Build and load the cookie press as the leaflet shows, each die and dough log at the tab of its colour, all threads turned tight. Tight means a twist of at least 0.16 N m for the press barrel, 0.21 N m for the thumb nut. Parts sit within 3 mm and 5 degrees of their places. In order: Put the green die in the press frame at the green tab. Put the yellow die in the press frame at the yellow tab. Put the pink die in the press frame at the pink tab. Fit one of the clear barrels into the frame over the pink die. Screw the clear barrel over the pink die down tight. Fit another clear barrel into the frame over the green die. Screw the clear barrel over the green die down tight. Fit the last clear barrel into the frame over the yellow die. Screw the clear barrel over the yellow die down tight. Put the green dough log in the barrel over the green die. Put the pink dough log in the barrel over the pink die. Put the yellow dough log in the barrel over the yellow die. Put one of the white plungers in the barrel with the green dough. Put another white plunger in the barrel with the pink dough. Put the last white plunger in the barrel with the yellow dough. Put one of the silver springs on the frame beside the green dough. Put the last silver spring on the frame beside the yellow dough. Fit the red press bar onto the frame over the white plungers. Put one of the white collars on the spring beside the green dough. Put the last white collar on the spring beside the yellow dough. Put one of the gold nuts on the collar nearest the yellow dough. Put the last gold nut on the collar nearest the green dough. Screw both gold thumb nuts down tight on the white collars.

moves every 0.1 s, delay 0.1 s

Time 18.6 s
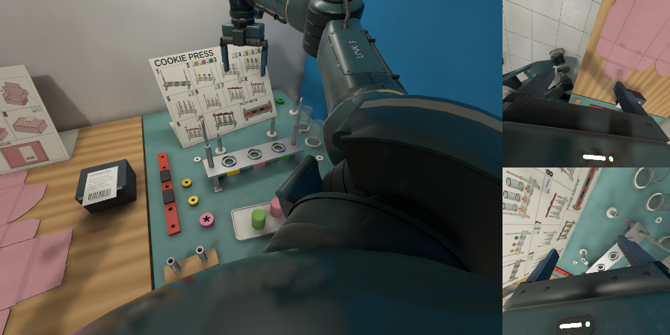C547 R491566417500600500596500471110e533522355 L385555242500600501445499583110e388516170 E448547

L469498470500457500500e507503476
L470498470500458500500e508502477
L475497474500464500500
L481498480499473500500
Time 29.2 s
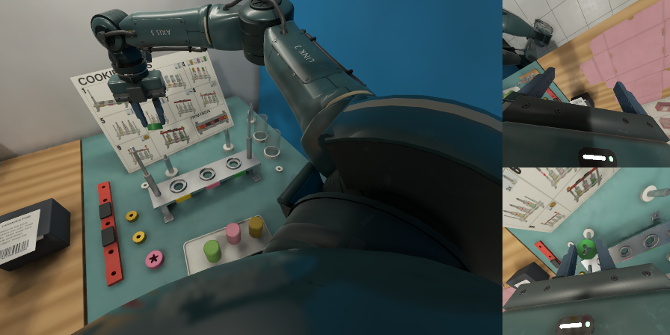C547 R431581368499600501597500526035e503523353 L368553225500600501401500515110e395519156 E448547

B500535433
B500536430
B501535429
B501535431
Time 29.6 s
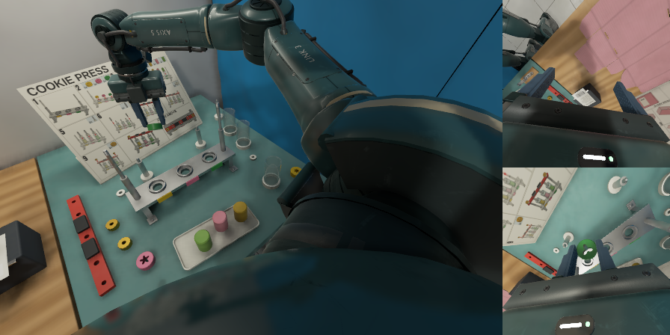C547 R431580368499600501597500526035e503523353 L368553225500600501401500515110e395519156 E448547

B500534433
B500531438
B500528444
B500525451
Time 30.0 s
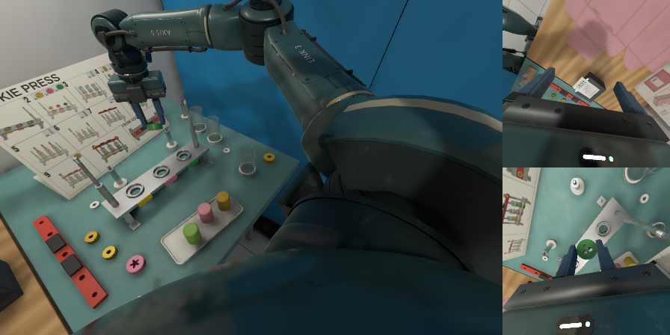C547 R431580368499600501597500526035e503523353 L368553225500600501401500515110e395519156 E448547

R500500500 B500521459
B499516469
B499511479
B500505489
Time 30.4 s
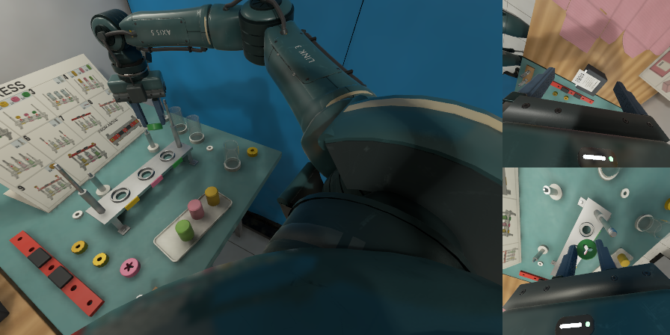C547 R431581368499600501597500526035e505523352 L368554225500600501401500515110e393519157 E448547

hold
hold
hold
hold
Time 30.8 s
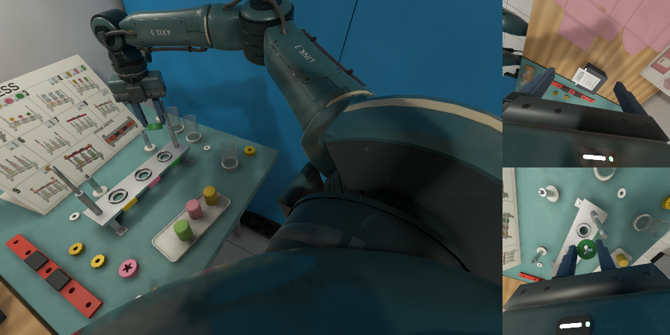C547 R431581368499600501597500526035e505523351 L368553225500600501401500515110e392519157 E448547

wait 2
E503499
E522496
E552491
E583486
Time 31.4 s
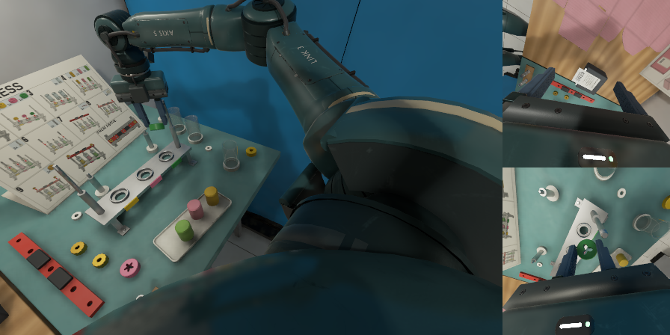C546 R434581369499600501597500524035e508523351 L368554228500600501402500517110e391519159 E449547

E602483
E601483
E580487
hold
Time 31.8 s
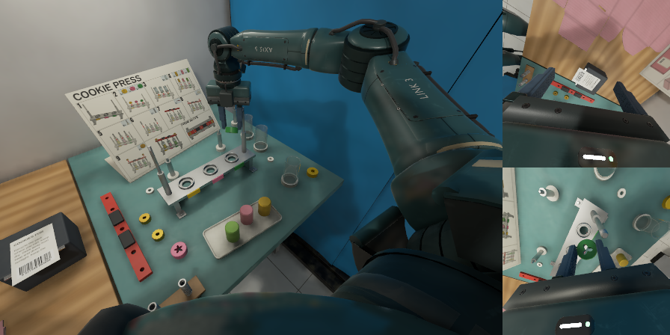C543 R491582383500600501599500485035e553524338 L377555277500600501415500553110e372520205 E472543

hold
hold
hold
hold
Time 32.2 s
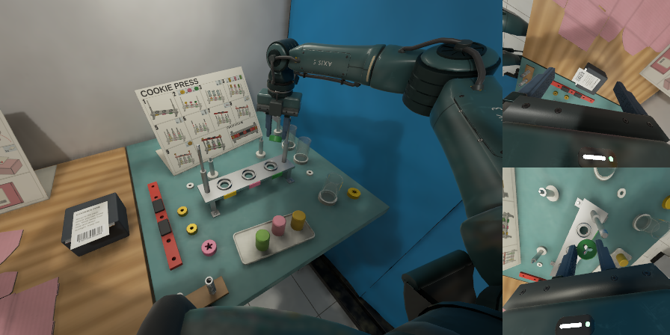C541 R516582382500600501595500470035e569525328 L386555296501600501425500566110e369521225 E481541

hold
hold
R498510500513500495500
R497521500528500489500
R497527500537500486500
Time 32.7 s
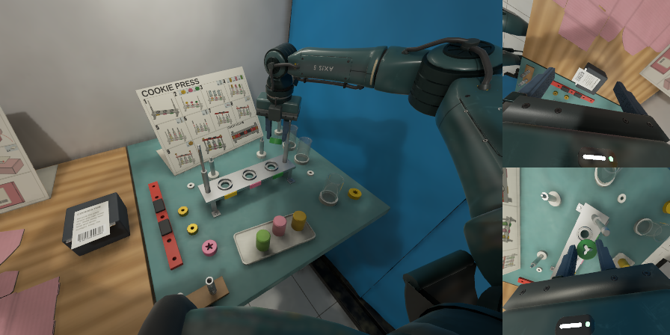C541 R516586382506599515595499469035e571524327 L386555296501600501425500566110e369521226 E481541

R498528502539500487500
R497526502527499492500
R498522501513499497500
R500518501
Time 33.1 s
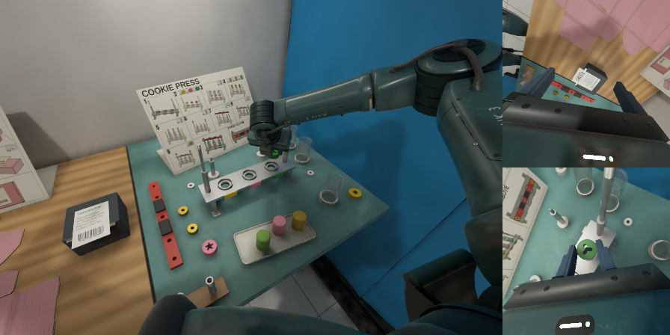C541 R515597382518580557595500469035e571524328 L386555296501600501425500566110e369521226 E481541

R500516500
R500512500
R501508500
R501505500
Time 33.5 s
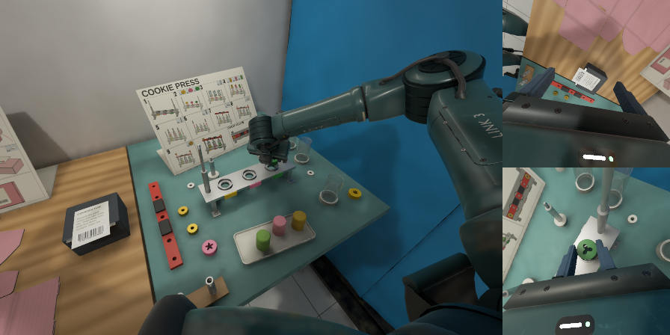C541 R515604382518579558595500469035e569528329 L386555296501600501425500566110e369521226 E481541

hold
R500501500
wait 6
R499500500
R497500500
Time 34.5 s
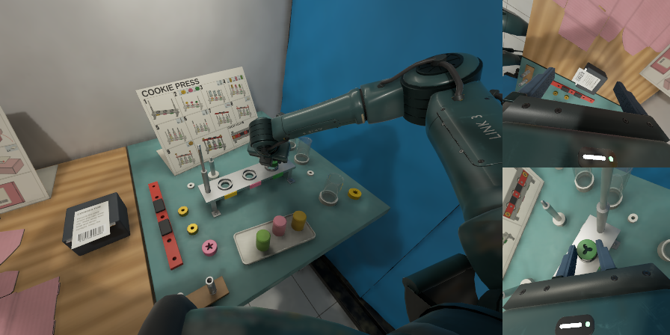C541 R515605382518579558595500469035e569529329 L386555296501600501425500566110e369521226 E481541

R498501499
R499502500
R500505500
R500507500
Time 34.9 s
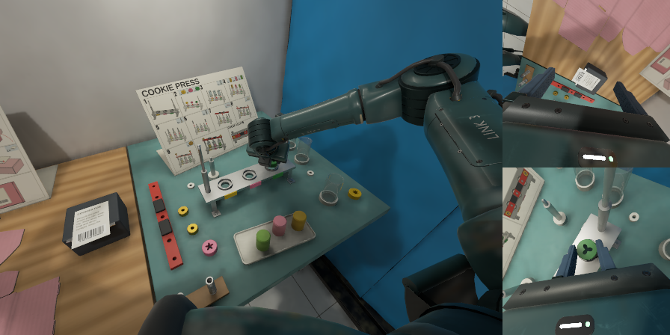C541 R514605382519579558595500469035e568529329 L386555296501600501425500566110e369521226 E481541

R500507500
R500505500
hold
R500501500
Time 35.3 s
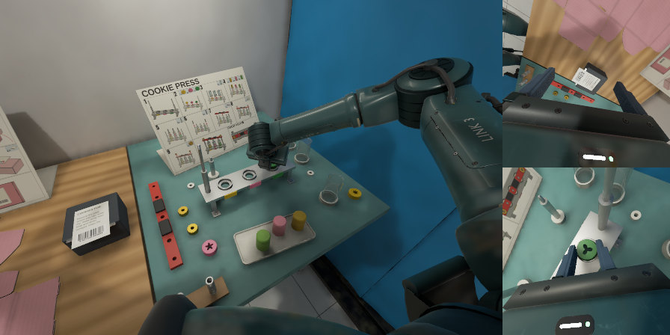C541 R514608382519579558595500469035e568530329 L386555296501600501425500566110e369521226 E481541

hold
hold
R500500500499500500517
hold
hold
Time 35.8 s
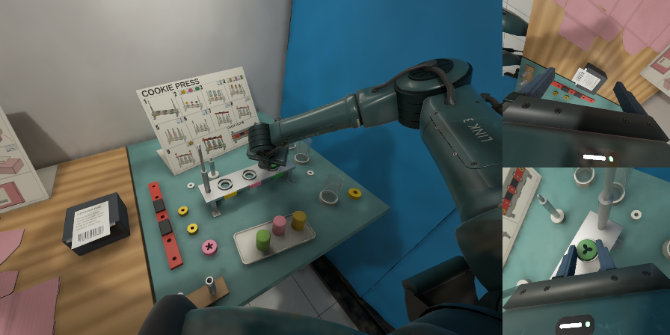C541 R514608382519580558595500469037e568530329 L386555296501600501425500566110e369521226 E481541

hold
R500498500
R500491500
R501481499
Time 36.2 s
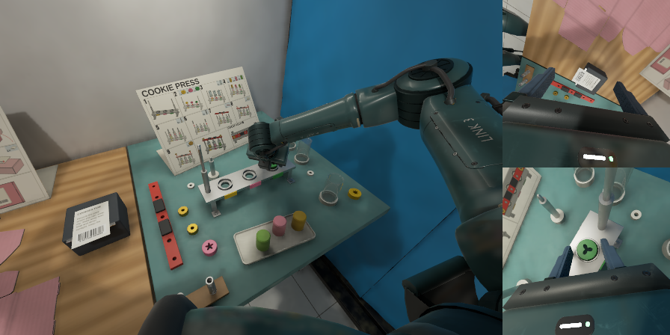C541 R514608382519580557595500469052e568530329 L386555296501600501425500566110e369521226 E481541

R507467498500501501500
R516458496499503502500
R531466492497510506500
R544481489495517511500
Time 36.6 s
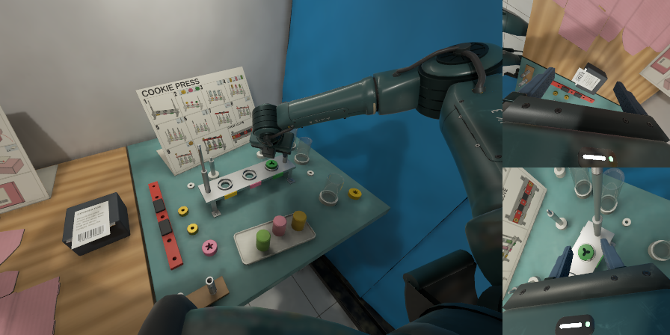C541 R518595381518580557595501468052e574524327 L386555296501600501425500566110e369521226 E481541

R551496487493519512500
R552506486492519512500
R552511485491520512500e540509475
R552513484490520512500
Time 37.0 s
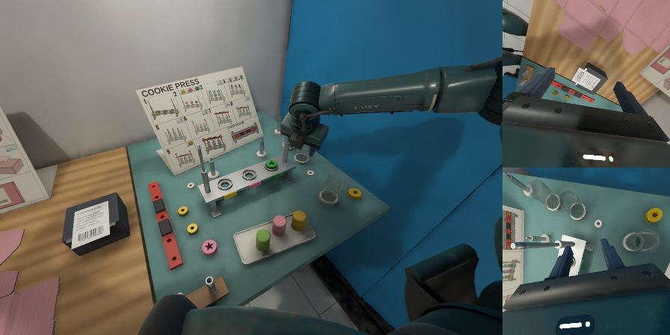C541 R538591376517588544582512443052e594525318 L386555296501600501425500566110e369521226 E481541

R551512483489518511500
R551513483487518511500
R549517483486518511500
R546524484486517510500
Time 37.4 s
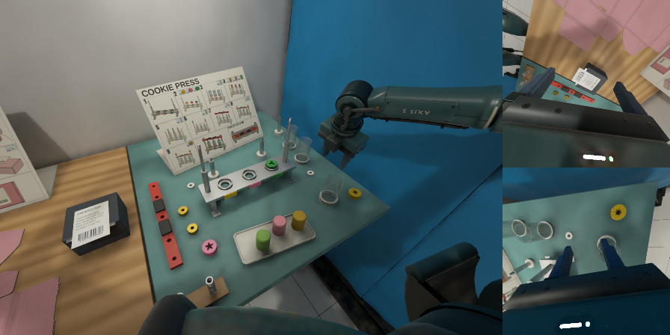C541 R561596369510597523559513421052e609530305 L386555296501600501425500566110e369521226 E481541

R539533486487514508500
R530539489490511506500
R518538494494506503500
R508530498
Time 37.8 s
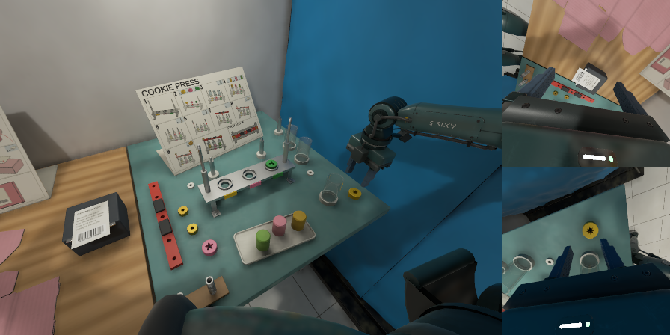C541 R578610363500600503539503408052e615536299 L386555296501600501425500566110e369521226 E481541

R503517499
hold
R500500500
hold
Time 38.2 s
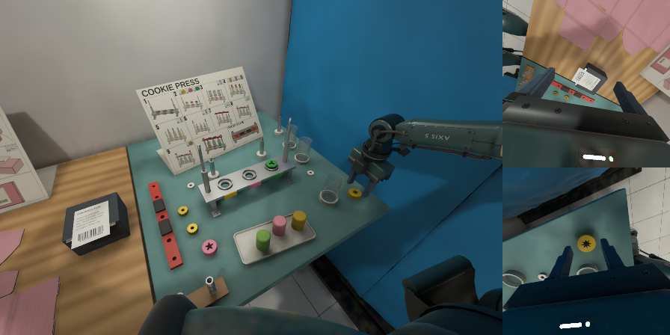C541 R581618363499600501538501408052e614538300 L386555296501600501425500566110e369521226 E481541

hold
R500505500
R500511500
R500512500
R499510500
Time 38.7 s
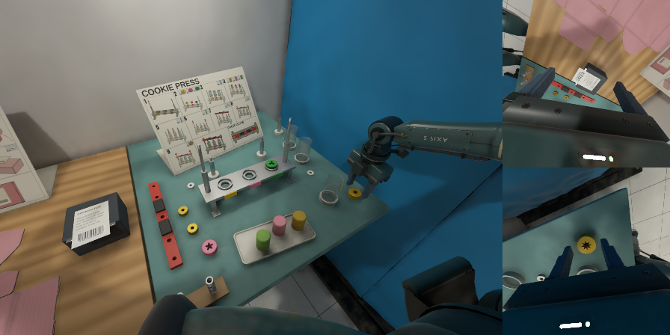C541 R581621363500600501538501408052e614538301 L386555296501600501425500566110e369521226 E481541

R499505500
hold
hold
R500500500500500500479
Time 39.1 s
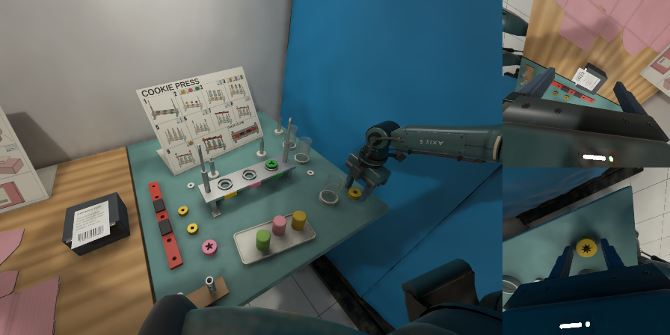C541 R580623363500600501538501408052e613539301 L386555296501600501425500566110e369521226 E481541

hold
hold
hold
hold
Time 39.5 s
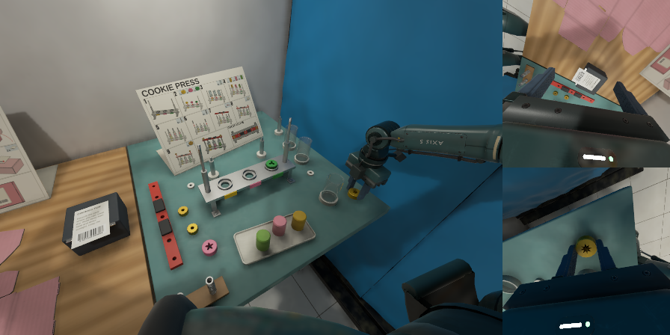C541 R580623363500600501538501408036e613539301 L386555296501600501425500566110e369521226 E481541

hold
R500500500500500500494
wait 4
R499485500
R498469500
R493457500
R488453500500501500500
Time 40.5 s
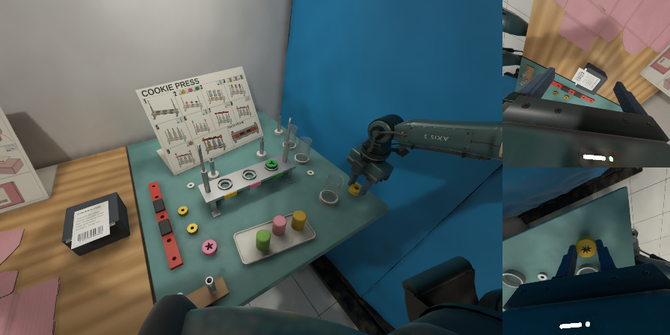C541 R580617363500600501538501408036e615538300 L386555296501600501425500566110e369521226 E481541

R480455500
R471460499499502500500
R461471499499503500500
R454482499499503500500
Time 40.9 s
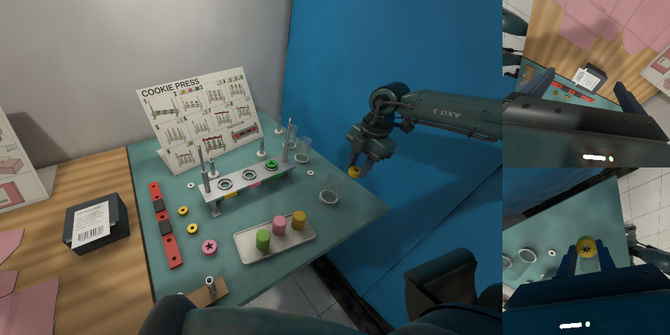C541 R572597362500600501537501407036e614534300 L386555296501600501425500566110e369521226 E481541

R451493499500502500500e479489523
R450500499500502500500e476490524
R449502499500503501500e473491524
R448502500500503501500
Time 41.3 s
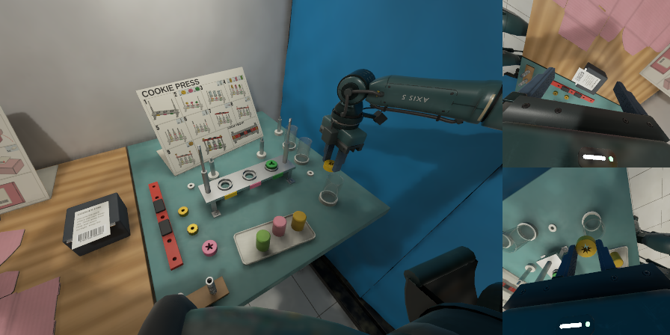C541 R551593361500600501533501406036e605530310 L386556296501600501425500566110e369521226 E481541

R449502500500502500500
R449503500500502500500
R449502500500502500500
R449502500500502500500
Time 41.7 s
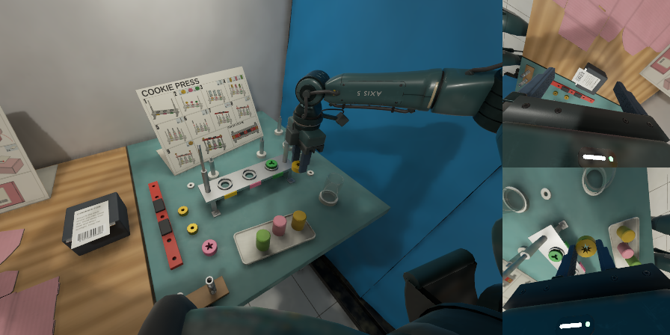C541 R528594361500600500529500404036e590527320 L386555296501600501425500566110e369521226 E481541

R449502500501503501500e459497517
R449502500501503501500e458496514
R449502500500502500500
R448503499500502500500
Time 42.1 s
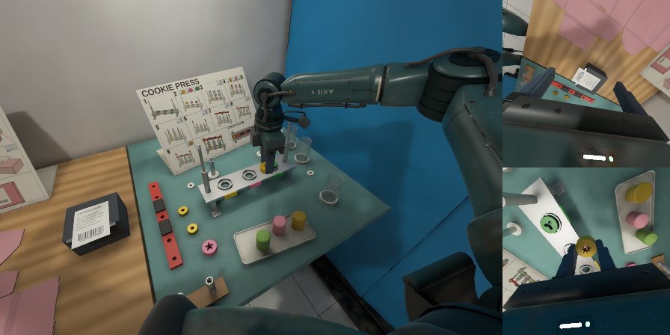C541 R506595360500600500525500403036e572526328 L386555296501600501425500566110e369521226 E481541

R449503499501502500500
R452504500501502500500
R464510500500502501500
R478517500
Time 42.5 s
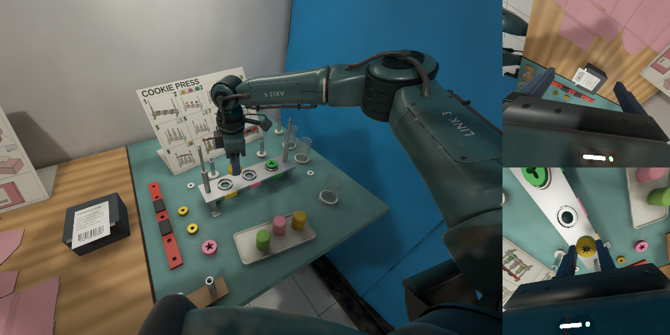C541 R483596360501600500522500403036e551529331 L386555296501600501425500566110e369521226 E481541

R491518500
R498515500
R501511500
R501508500
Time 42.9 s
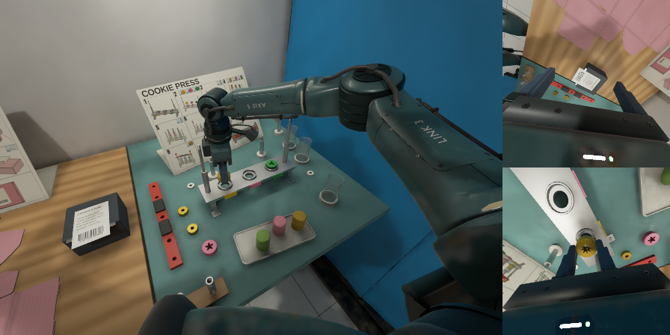C541 R477603360499600500521500402036e545533331 L386555296501600501425500566110e369521226 E481541

R500505500
R500503500
hold
hold
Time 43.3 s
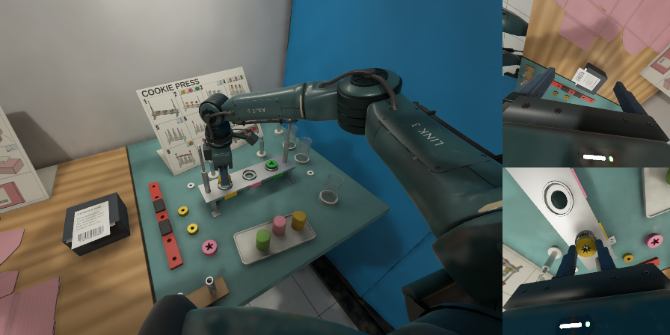C541 R477606360499600500521500402036e545534331 L386555296501600501425500566110e369521226 E481541

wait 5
R500501500500500499500
R499503500
R499505500
R500507500
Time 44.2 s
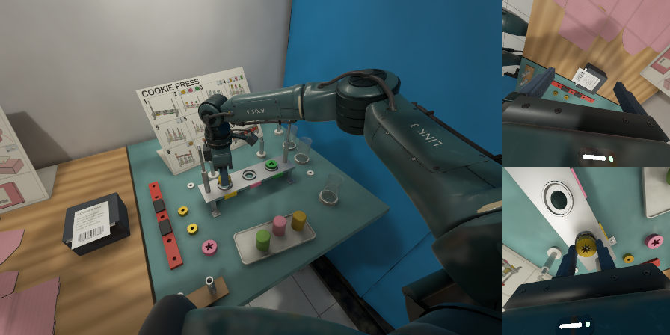C541 R477607360500600500521500402036e545535331 L386555296501600501425500566110e369521226 E481541

R501507500
R500505500
R500503500
R500501500
